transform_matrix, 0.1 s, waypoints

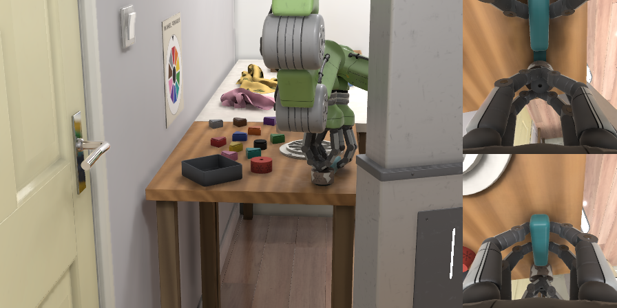R 481 -27 21, -18 11 -98, -55 -84 0, 20, tips 18 -18 146, 18 19 146, -18 19 146, -18 -18 145. L 383 37 51, 0 0 -100, -59 -81 0, 0, tips 20 6 146, 18 -2 144, -18 -6 146, -18 1 144. Base. Camera -1298 652 591, 94 -22 -28, -23 -97 -2
right matrix: 0.817 -0.549 -0.177 0.481 -0.538 -0.836 0.112 -0.027 -0.209 0.003 -0.978 0.021; gripper: 0.020; thumb: 0.018 -0.018 0.146; index: 0.018 0.019 0.146; middle: -0.018 0.019 0.146; ring: -0.018 -0.018 0.145
left matrix: 0.811 -0.585 -0.003 0.383 -0.585 -0.811 0.003 0.037 -0.005 -0.001 -1.000 0.051; gripper: 0.000; thumb: 0.020 0.006 0.146; index: 0.018 -0.002 0.144; middle: -0.018 -0.006 0.146; ring: -0.018 0.001 0.144
base: 0.000 0.000 0.000

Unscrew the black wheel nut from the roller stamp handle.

right matrix: 0.810 -0.560 -0.174 0.481 -0.548 -0.828 0.116 -0.027 -0.209 0.002 -0.978 0.021; gripper: 0.006; thumb: 0.018 0.017 0.126; index: 0.018 -0.028 0.114; middle: -0.018 -0.027 0.115; ring: -0.018 0.027 0.115
left matrix: 0.981 -0.195 -0.001 0.383 -0.195 -0.981 -0.004 0.037 0.000 0.004 -1.000 0.052; gripper: 0.029; thumb: 0.019 0.023 0.147; index: 0.018 -0.025 0.146; middle: -0.018 -0.024 0.147; ring: -0.018 0.025 0.147
